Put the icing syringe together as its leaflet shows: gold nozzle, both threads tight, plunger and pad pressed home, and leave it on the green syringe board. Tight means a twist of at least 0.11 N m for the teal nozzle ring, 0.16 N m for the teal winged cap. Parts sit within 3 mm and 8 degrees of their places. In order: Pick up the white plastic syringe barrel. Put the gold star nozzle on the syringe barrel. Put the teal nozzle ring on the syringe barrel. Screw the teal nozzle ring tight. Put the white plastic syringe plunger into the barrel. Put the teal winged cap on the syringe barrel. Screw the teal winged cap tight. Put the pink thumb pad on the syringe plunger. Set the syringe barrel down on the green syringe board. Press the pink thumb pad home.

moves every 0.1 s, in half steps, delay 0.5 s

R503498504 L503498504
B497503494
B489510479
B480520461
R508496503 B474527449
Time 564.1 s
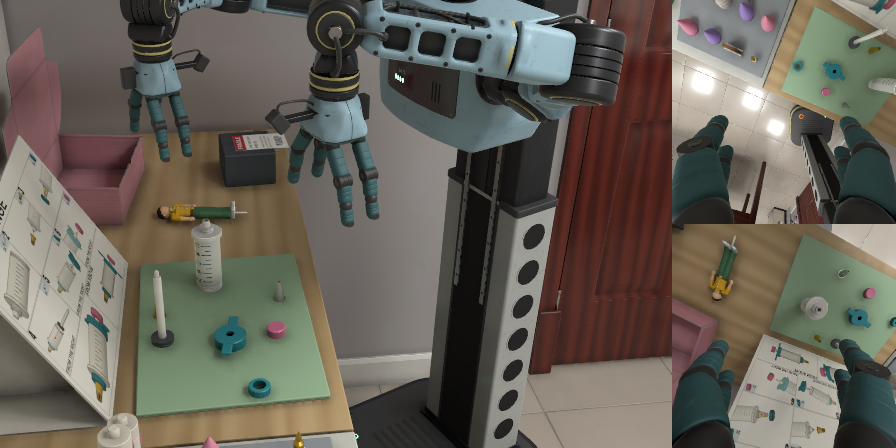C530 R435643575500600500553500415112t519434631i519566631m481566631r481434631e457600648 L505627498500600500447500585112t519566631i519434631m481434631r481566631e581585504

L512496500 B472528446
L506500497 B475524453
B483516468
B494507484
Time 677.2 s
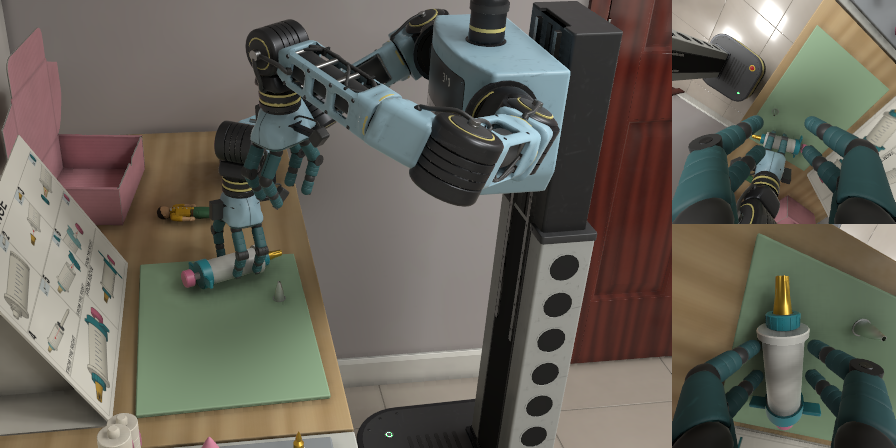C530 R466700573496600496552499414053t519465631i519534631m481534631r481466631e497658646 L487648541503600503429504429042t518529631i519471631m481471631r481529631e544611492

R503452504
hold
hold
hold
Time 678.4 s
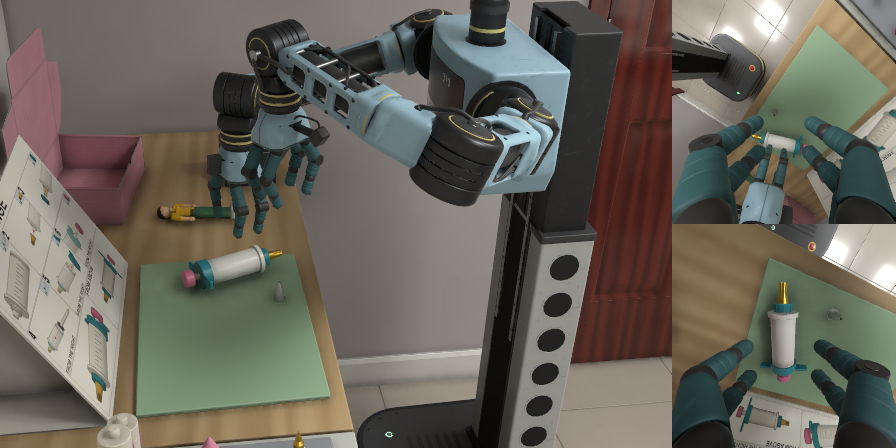C530 R466680573496600496552499415062t519461631i519539631m481539631r481461631e491644646 L488648541503600503429504429042t518529631i519471631m481471631r481529631e544611492

hold
hold
hold
hold
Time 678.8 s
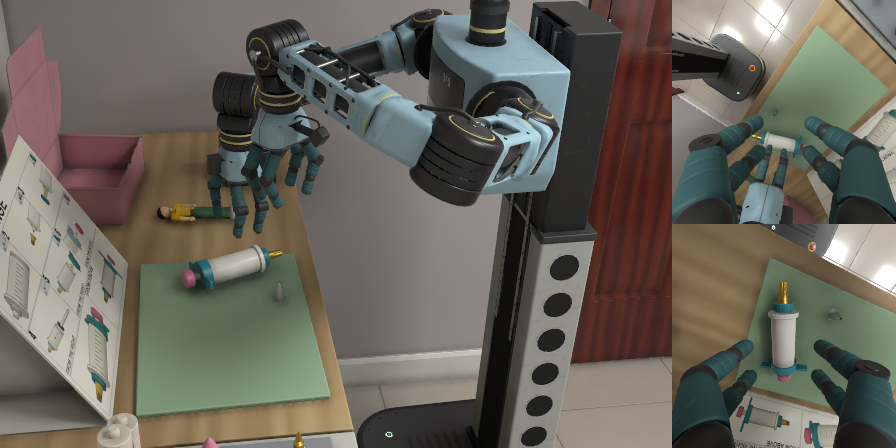C530 R466680573496600496552499415062t519461631i519539631m481539631r481461631e491644646 L488648541503600503429504429042t518529631i519471631m481471631r481529631e544611492

done
